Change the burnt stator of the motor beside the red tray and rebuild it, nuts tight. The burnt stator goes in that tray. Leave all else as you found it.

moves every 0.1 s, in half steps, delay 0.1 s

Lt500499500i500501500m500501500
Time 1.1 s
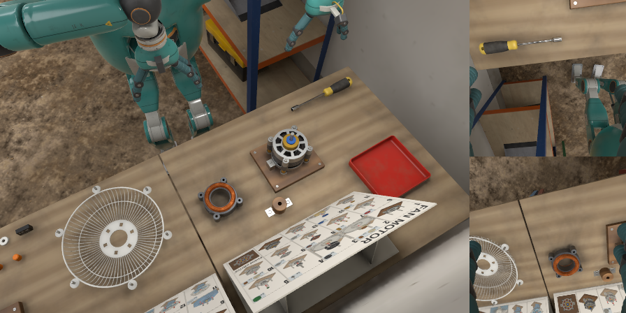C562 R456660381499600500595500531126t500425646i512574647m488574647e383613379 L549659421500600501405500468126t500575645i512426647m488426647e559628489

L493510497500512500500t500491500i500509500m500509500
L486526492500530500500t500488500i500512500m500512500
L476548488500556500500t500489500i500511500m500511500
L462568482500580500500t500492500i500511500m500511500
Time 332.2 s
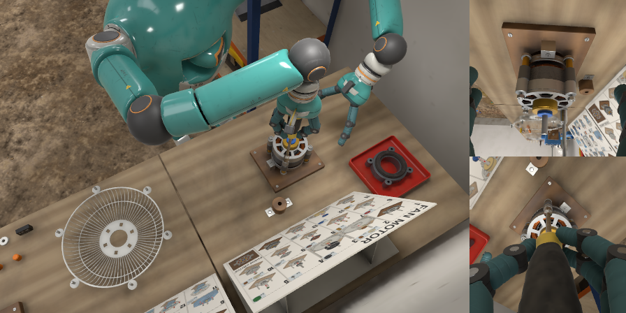C562 R530670355500600501405500531015t500483645i512515646m488516646e459630339 L558695382450582472549500413126t500575646i512426647m488426647e584640473

hold
R500500500500550500500
R502500500500598500500e494486503
R502500500500616500500
R502498498500618500500
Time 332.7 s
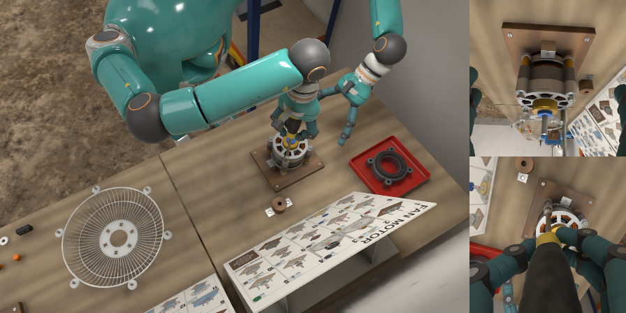C562 R530670355500600500429500570015t500483645i512515646m488516646e459629339 L558695382450582472549500413126t500575646i512426647m488426647e584640473

R500498498500618500500e492484503
R499500496500620500500
R500498498500618500500
R500498498502618500500e495482505
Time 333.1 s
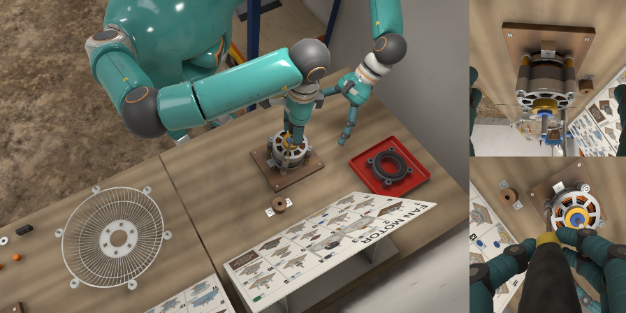C562 R530670355500600500510500600015t500483645i512515646m488516646e458626340 L558695383450582472549500413126t500575646i512426647m488426647e584639473

R500500498502618500500
R498500498500618500500
R498500498500618500500e493482505
R498500498500618500500
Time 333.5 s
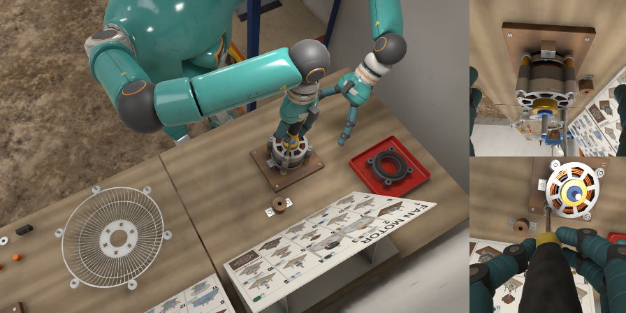C562 R530670354500600500583500556015t500483645i512515646m488516646e457623341 L558695382450582472549500413126t500575646i512426647m488426647e584639473

R496498501500620500500e491478508
R496498501500620500500
R496498501500618500500
R498498500502618498500e494478509
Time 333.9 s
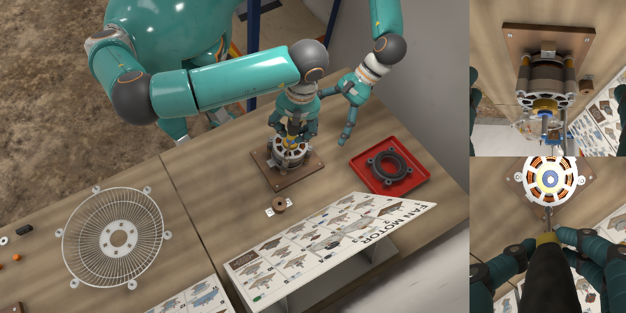C562 R529670354500600500596500471015t500483645i512515646m488516646e456619342 L558695382450582472549500413126t500575646i512426647m488426647e584639473

R498500502502618500500
R498498502500618500500
R499498504500620500500e496476513
R499500504500618500500
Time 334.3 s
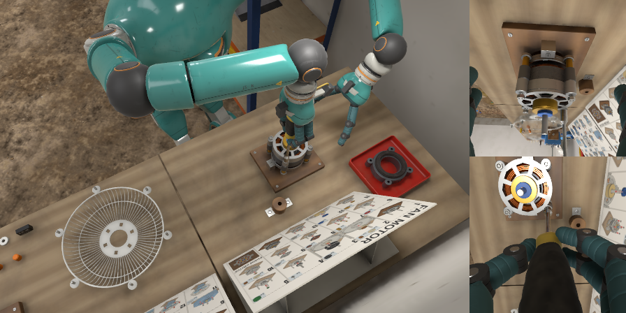C562 R528670355500600500539500408015t500483645i512515646m488516646e455615344 L558695382450582472549500413126t500575646i512426647m488426647e584640473

R498500502500618500500e499476516
R500500502502618500500
R501500504502620500500e499476518
R500498502500612500500
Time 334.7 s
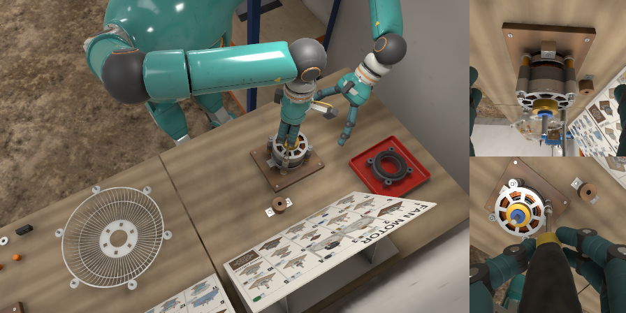C562 R528670355500600501453501412015t500483645i512515646m488516646e454610347 L558695383450582472549500413126t500575646i512426647m488426647e584640473

R500490502500568500500
R500484500500516500500
R500488500500454500500
R500496498500406502500e502514489
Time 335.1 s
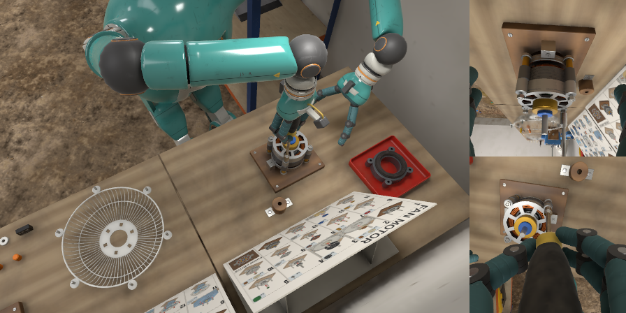C562 R529668356500600500425500434015t500483645i512515646m488516646e454606350 L558695382450582472549500413126t500575646i512426647m488426647e584640473

R499500496498384502500
R500498498498380500500
R499500496500380500500e499522484
R499500496500380500500
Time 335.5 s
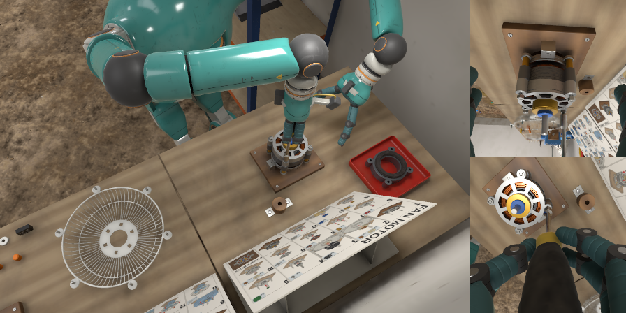C562 R528668355500600500501500400015t500483645i512515646m488516646e454611347 L558695383450582472549500413126t500575646i512426647m488426647e584639473

R500500498500380500500
R502500498500380500500e504520489
R504498497500380500500
R502498498500380500500
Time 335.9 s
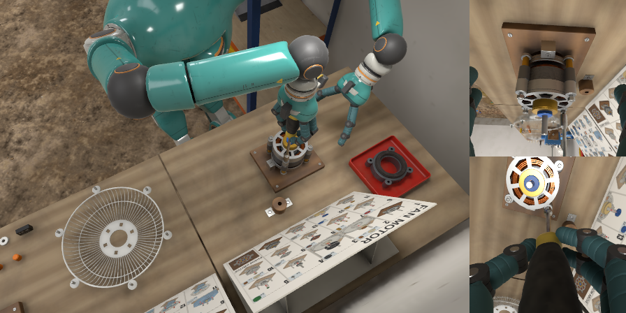C562 R529667354500600500585500447015t500483645i512515646m488516646e455616343 L558695382450582472549500413126t500575646i512426647m488426647e584639473

R502502500500380500500e507518493
R502500500498380500500
R504498501498380500500
R504500501500380500500e505516495
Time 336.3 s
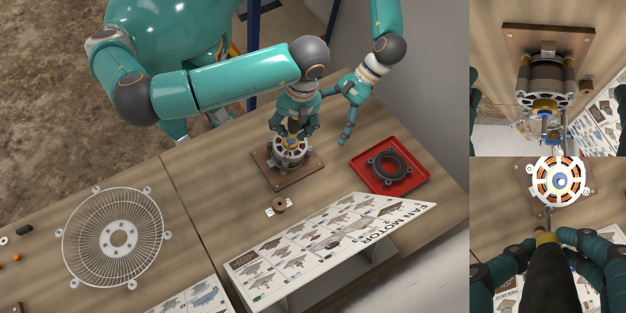C562 R529667354500600499597500523015t500483645i512515646m488516646e456619342 L558695382450582472549500413126t500575646i512426647m488426647e584640473

R502500500500380500500
R502500502500378500500
R502500502500380500500e503516495
R503500504500380500500
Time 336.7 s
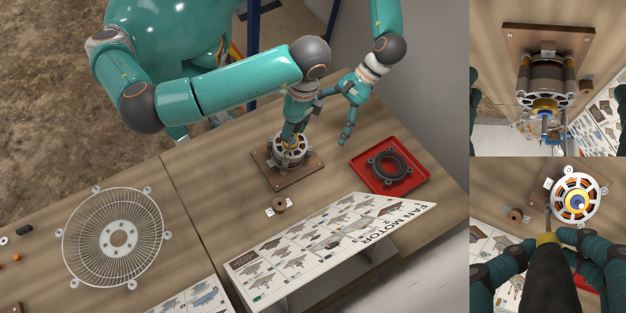C562 R530668355500600500543500590015t500483645i512515646m488516646e458624341 L558695382450582472549500413126t500575646i512426647m488426647e584639473

R500498502498380500500e504512497
R500500502498380500500
R498500502500380500500e506512497
R498500502500382500500
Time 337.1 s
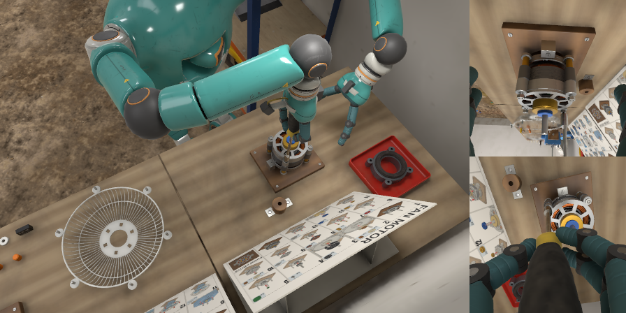C562 R530668355500600500456500590015t500483645i512515646m488516646e459627340 L558695382450582472549500413126t500575646i512426647m488426647e584639473

R498498502500400498500
R498500502500422500500e500506498
R498500500500444500500
R500500500500464500500
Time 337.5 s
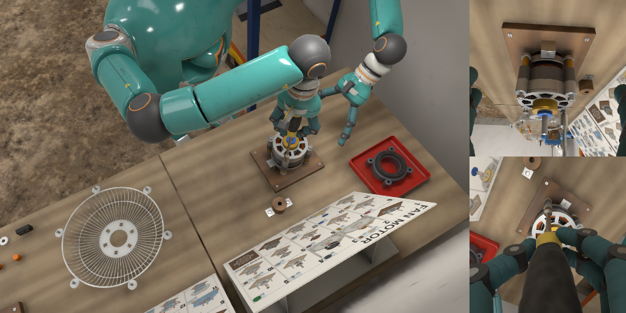C562 R530668355500600500409500542015t500483645i512515646m488516646e459629339 L558695382450582472549500413126t500575646i512426647m488426647e584640473

R500500500500484500500
R500500502500496500500
hold
hold
R500498500
